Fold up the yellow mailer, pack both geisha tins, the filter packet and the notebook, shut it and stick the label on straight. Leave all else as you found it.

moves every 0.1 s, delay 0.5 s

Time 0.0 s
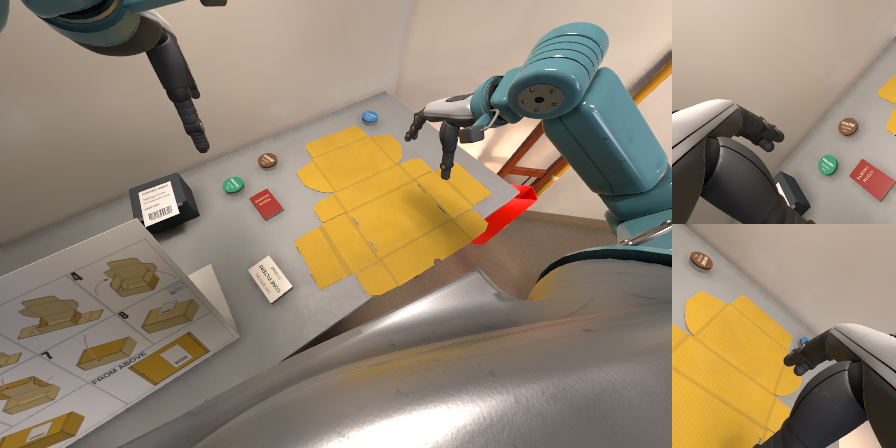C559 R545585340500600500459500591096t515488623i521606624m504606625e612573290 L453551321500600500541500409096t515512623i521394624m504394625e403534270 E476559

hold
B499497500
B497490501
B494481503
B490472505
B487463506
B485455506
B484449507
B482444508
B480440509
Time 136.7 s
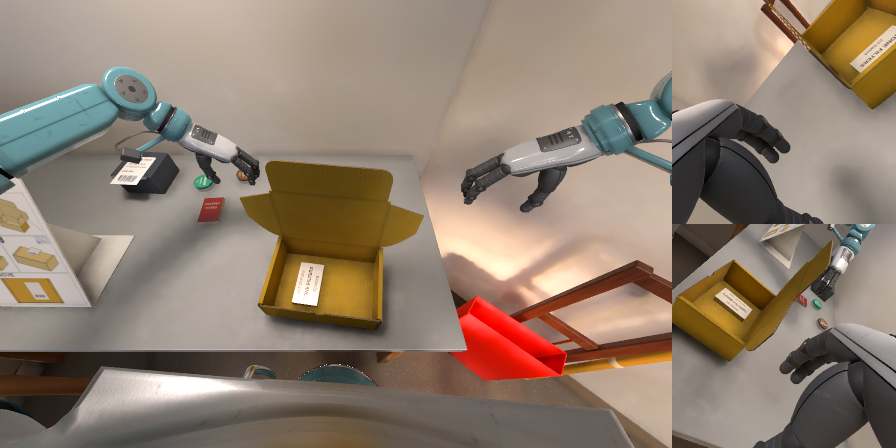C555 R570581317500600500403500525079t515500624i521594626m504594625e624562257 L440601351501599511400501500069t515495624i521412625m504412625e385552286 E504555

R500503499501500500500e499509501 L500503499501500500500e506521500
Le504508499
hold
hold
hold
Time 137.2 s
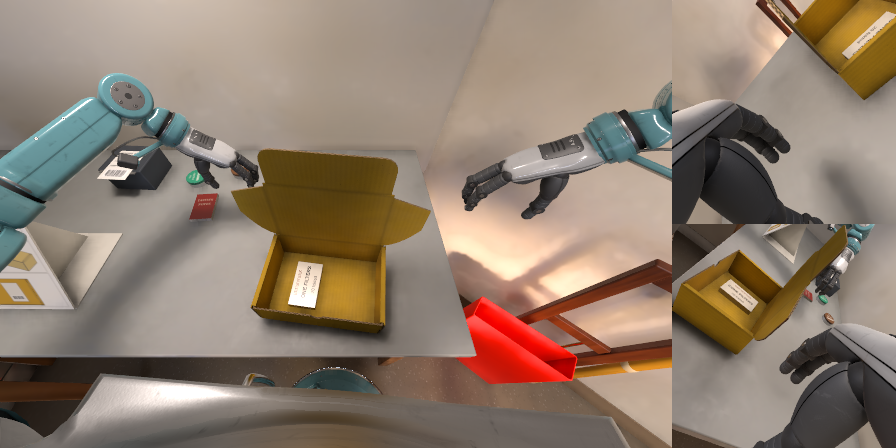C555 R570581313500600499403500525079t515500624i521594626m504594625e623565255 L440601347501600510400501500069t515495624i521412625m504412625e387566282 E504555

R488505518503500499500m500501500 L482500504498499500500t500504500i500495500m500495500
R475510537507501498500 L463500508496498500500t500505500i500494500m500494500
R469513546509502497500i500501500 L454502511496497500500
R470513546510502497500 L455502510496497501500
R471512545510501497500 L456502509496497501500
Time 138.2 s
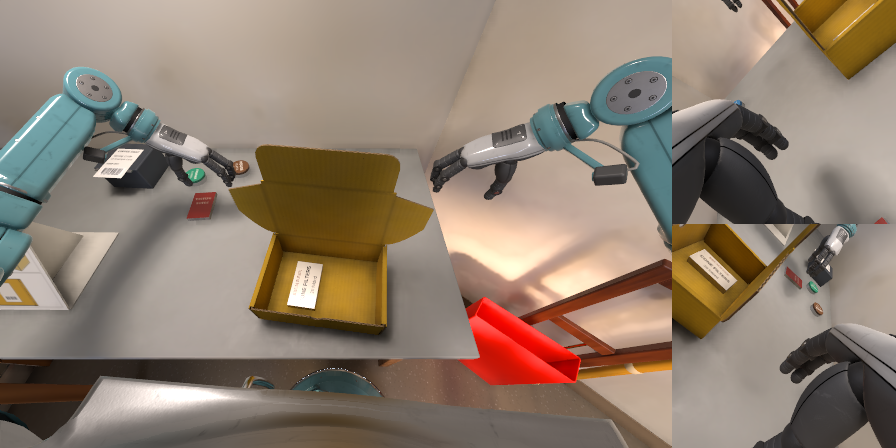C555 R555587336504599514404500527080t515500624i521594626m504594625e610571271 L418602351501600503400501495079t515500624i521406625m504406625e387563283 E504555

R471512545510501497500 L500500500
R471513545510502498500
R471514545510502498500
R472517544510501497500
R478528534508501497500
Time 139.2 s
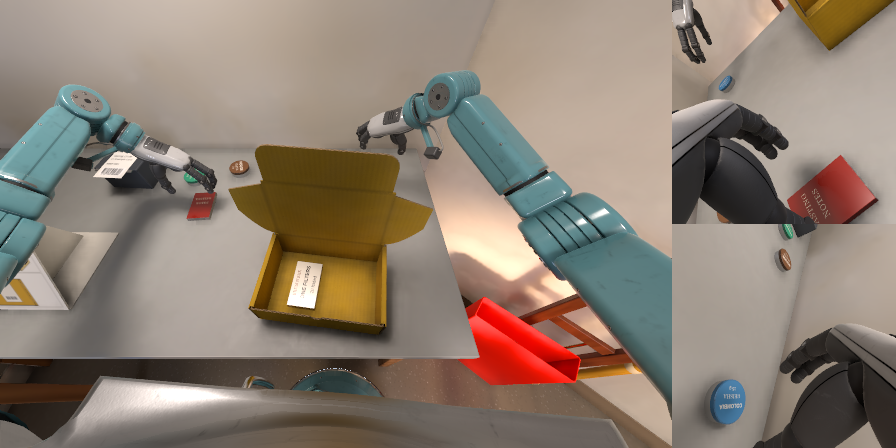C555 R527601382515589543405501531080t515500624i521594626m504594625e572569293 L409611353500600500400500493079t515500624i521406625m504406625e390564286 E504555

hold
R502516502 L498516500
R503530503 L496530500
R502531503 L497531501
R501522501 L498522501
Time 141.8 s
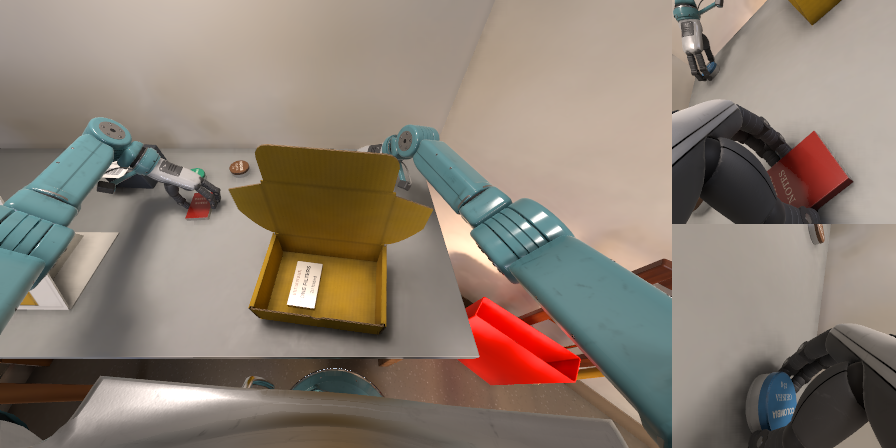C555 R525626387516587547405500532050t515515624i521580625m504580625e563573292 L407627353500600500400500493053t515487624i521419625m504418625e395569287 E504555

R500476500 L500477500
R501472500 L500471500
R500471500 L500470500e491488499
R500480500 L500480500
hold
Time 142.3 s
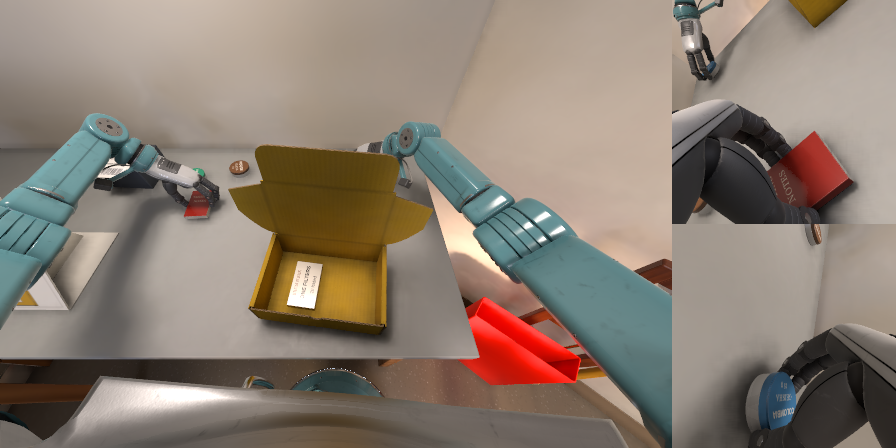C555 R525622387516587547405500532050t515514624i521579625m504578625e564573292 L407623353500600500400500493053t515487624i521420625m504419625e393568287 E504555

hold
hold
hold
hold
L500500499
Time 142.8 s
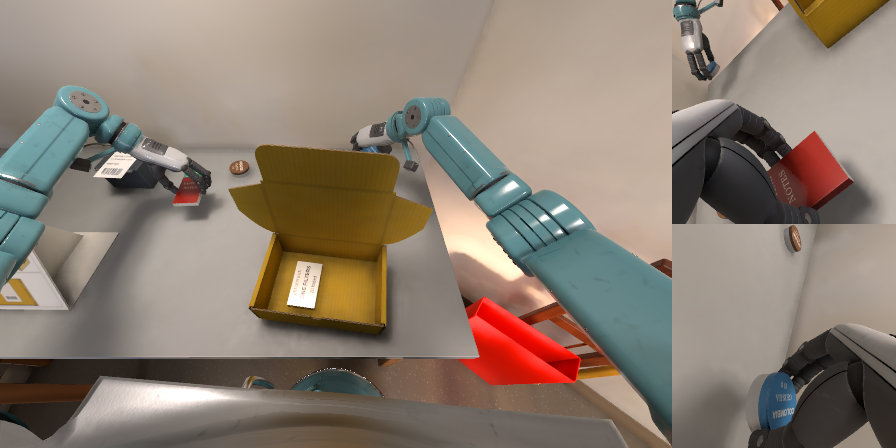C555 R525611387516587547405500532050t515514624i521579625m504578625e568570293 L407611353500600500400500493053t515487624i521420625m504419625e390564286 E504555

R499499499
hold
R500500500
Rt500516498m501494499
hold
L503490497
L507472491500501500500
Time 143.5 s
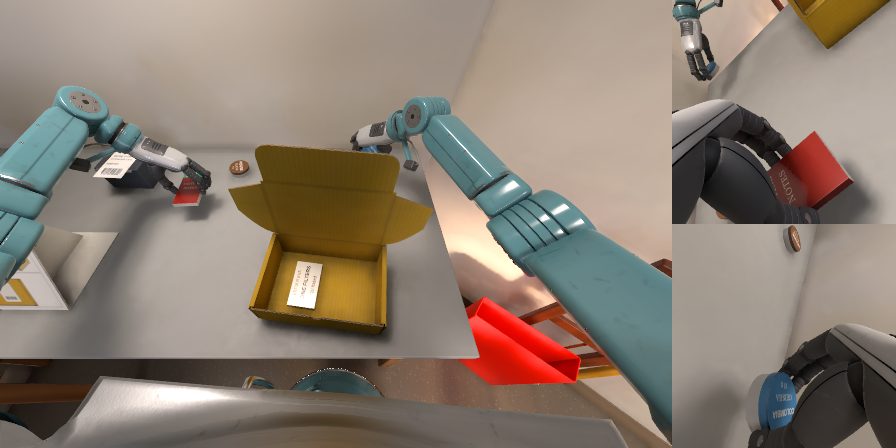C555 R525610387516587547405500532050t515514624i521579625m504578625e568570293 L407612353500600500400500493053t515487624i521420625m504419625e390564286 E504555

L515468481500502500500
L525479469500504500500
L531491461499504499500
L533496458499504499500
L533498458499505499500e483498475
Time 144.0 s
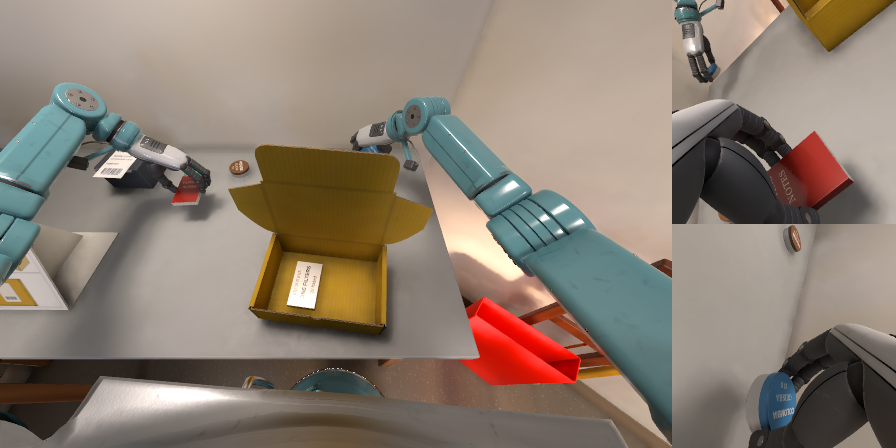C555 R525611387516587547405500532050t515514624i521579625m504579625e568570293 L409606352500600500400500493053t515487624i521420625m504419625e388563284 E504555

L533498457499505499500t502484498
L533499457499505499500
L533500457500505499500
R503490496 L535500460500504499500
R508472489498500500500 L539500464499503499500
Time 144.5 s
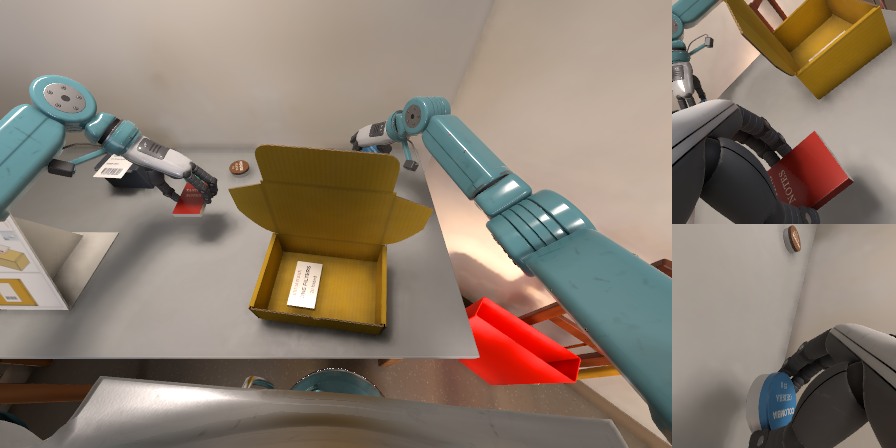C555 R525610387516587547405500532050t515514624i521579625m504579625e568570293 L424600332499600500400499501053t515487624i521420625m504419625e378563270 E504555

R516468478496500501500e531498495 L544500471499503499500
R524480466494500502500e541505487 L548500478500503499500
R530494457493500502500 L550500483
R531498454492499503500 L551499486499501500500
R531499454492499503500 L552499487499502500500
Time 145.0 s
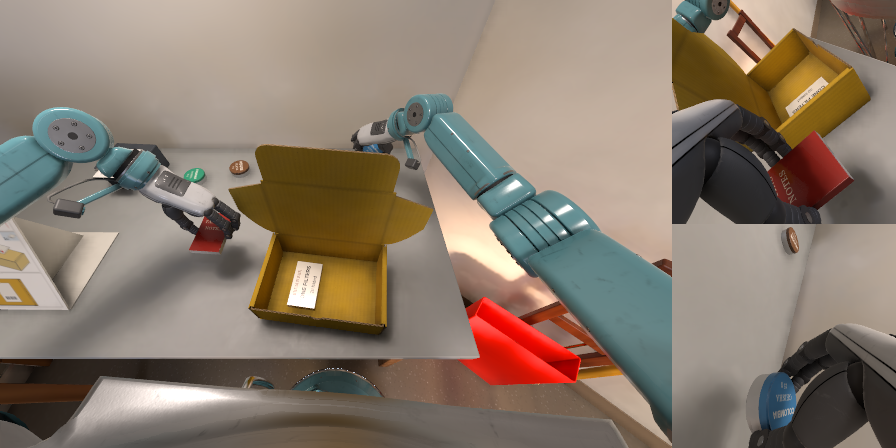C555 R526605385516587546405500532050t515514624i521579625m504579625e571570293 L443600311499600500400499508053t516487624i521420625m504419625e373562263 E504555

R532499454491499502500 L552500487
R532499454491499502500 L544509489
R532499454491499503500 L531522492501501499500
R530499453491499503500 L517533496
R528499452491499503500 L506537498
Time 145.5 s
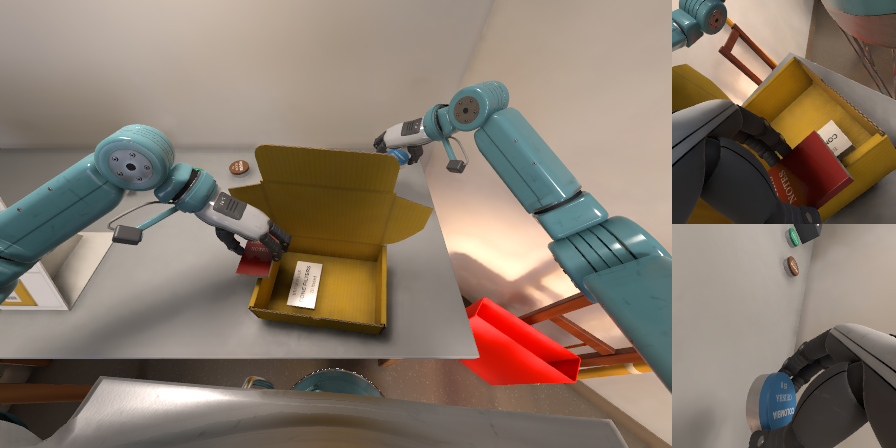C555 R540599363512592536405500531050t515514624i521579625m504579625e593575282 L469599301499600499401499512053t516487624i521420625m504419625e386573276 E504555

R523500450491499502500 L501533499
R515500448490498502500 L499524500
R506501446489497503500 L500516500
R497502446488496503500 L500513500
R488502448488496503500 L500509500t500492500i500506500m500503500
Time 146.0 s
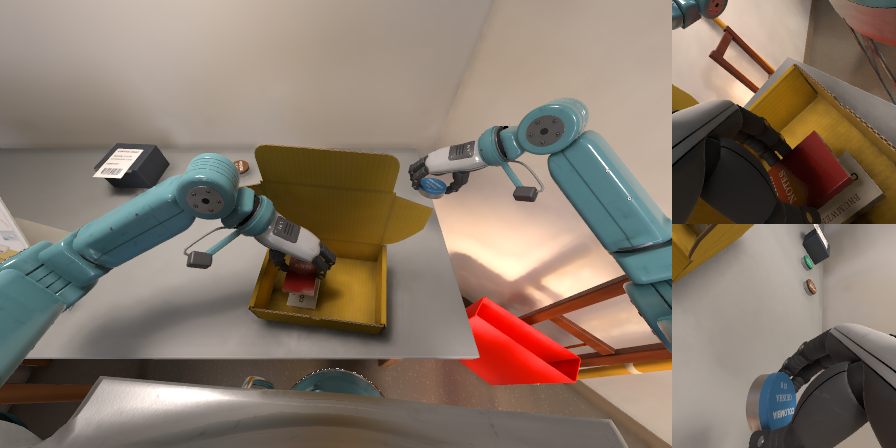C555 R556599338507597523405500530050t515514624i521579625m504579625e611575265 L484612297500600500401500513053t516487624i521420625m504419625e397582278 E504555

R481502450489496503500 L500505500t499500500i500501500m500501500
R471502457493495502500 L500495500t500501500i500499500m500499500
R459502468497496501500 L500483500t500501500i500498500m500498500
R450501482502497500500 L499469501t500501500i500497500m500497500
R447500495507498499500 L498457501t500502500i500497500m500497500
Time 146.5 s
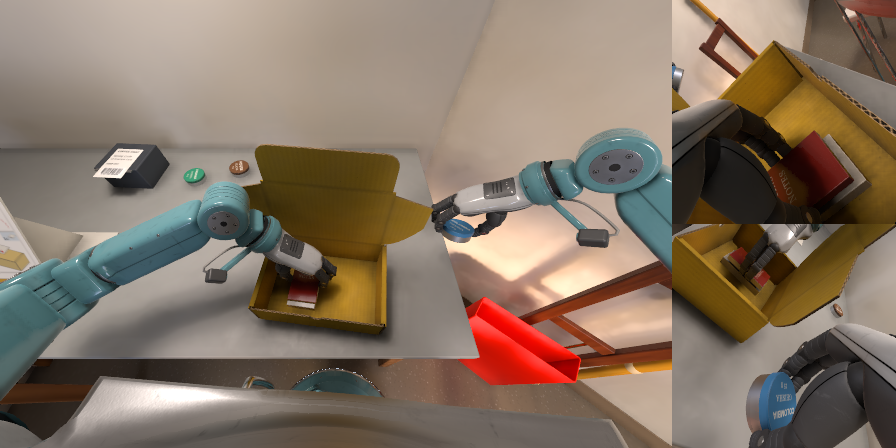C555 R558599309502600505403501525050t515514624i521579625m504579625e622572250 L484621297500600500401500513053t516488624i521420626m504419625e396585275 E504555

R445500504509498499500 L489457503500499500500t500506500i500494500m500494500
R445500507510498499500 L473468507t500505500
R445502508512499498500 L459482511499498500500
R447506508514499498500 L452492513499497500500
R459516507515499498500t502516498 L449498513499497500500
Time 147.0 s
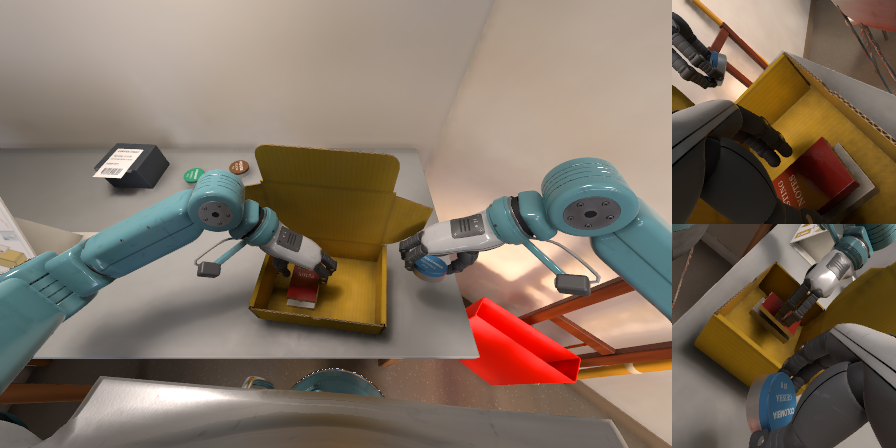C555 R536600295501600504402501519050t515514624i521579625m504579625e614579256 L483609297500600500401500513059t516490625i521417626m504416625e396581279 E504555

R478530505517499498500 L449499514500497500500
R492538504518500498500 L450499517500496501500
R499539503517500498500 L452500521500494501500
R502533502512500498500 L455500527500491500500
R502523500506500499500 L460500533500487500500
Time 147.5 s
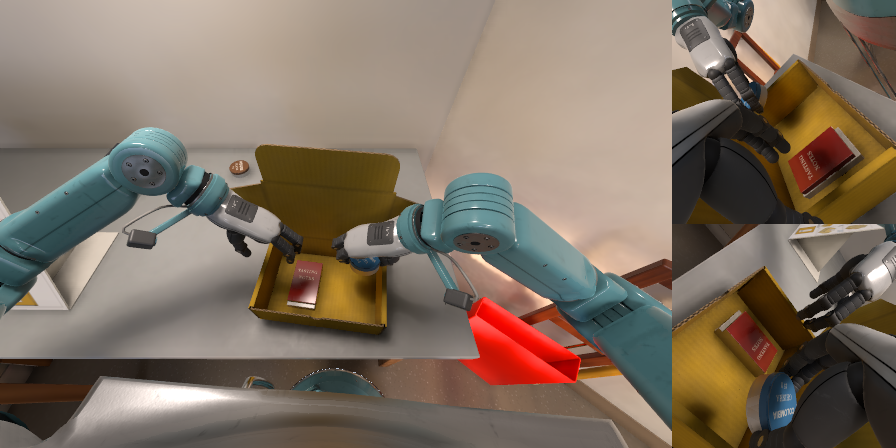C555 R509603300505596527401501517050t515514624i521579625m504579625e592589271 L463600303500600500400500509068t516495625i521412626m504412625e381570271 E504555

R501516499 L464500538500484501500
R501514500 L467500541500481501500
R501511500t500508499i500495499m500497499 L469500543500478501500t499506500i500494500m500494500
Rt499500500i500499500m500499500 L470500543500475501500
R500494500t500499500i500501500m500501500 L470500544501472501500
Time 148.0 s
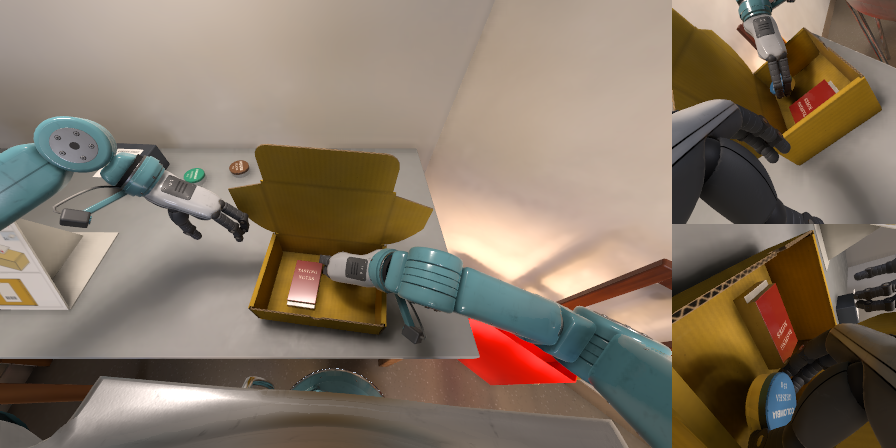C555 R507620303508587549401500517050t516514624i521579625m504578625e593596260 L438599316501600500400501495068t516495625i521412626m504412625e372561261 E504555

R500482500t500499500i500502500m500502500 L471501545501469500500
R500470500496500501500t500499500i500503500m500503500 L472501545501467500500
R500461498488499502500t500498500i500503500m500503500 L473501545501467501500e508499515
R504457497483500502500t500501500i500499500m500499500 L473500546501466501500
R510458495481501503500t500502500m500499500 L473499546501466501500
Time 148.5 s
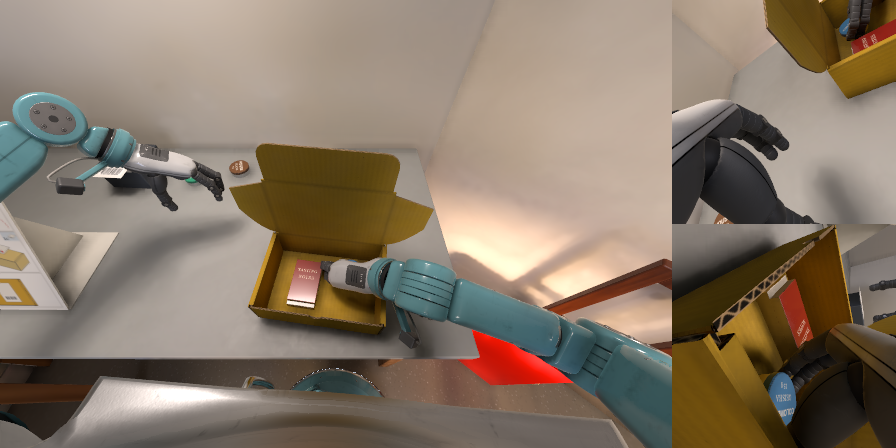C555 R507623303508587549401500517053t515512624i521580625m504579625e594597258 L421599338500600499411500454079t515501625i522406626m504406625e374561265 E504555

R523465493482501504500t500505500i500497500m500498500 L473502545501466501500
R540477491484500503500t500502500i500499500 L474504545501467501500
R551487490486500503500 L479514538501472501500
R555491489488500505500 L487529524501482501500
R555491489490501506500e547480457 L494530512501491501500
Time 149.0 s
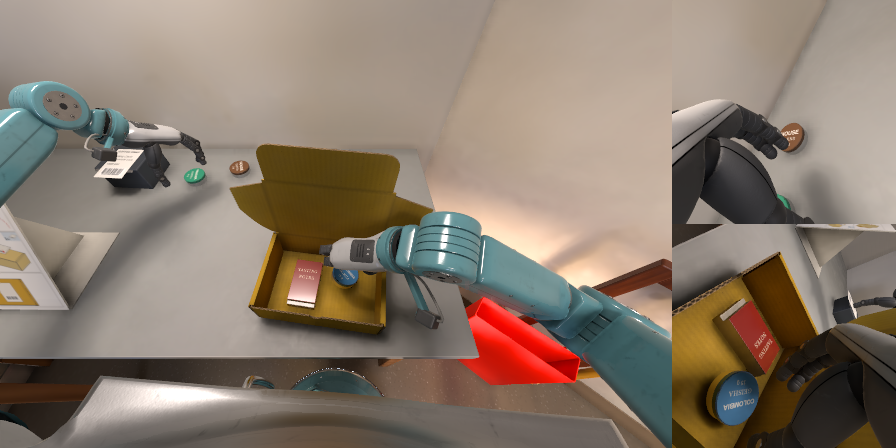C555 R509604301505595530401500517055t515512624i521581625m504581625e592590270 L405600363501600499453499412080t515501625i521406626m504406625e379562274 E504555

R555491489492502506500 L499517505
R555492489494503506500
R556493488497505505500
R542494490499505503500
R520496495
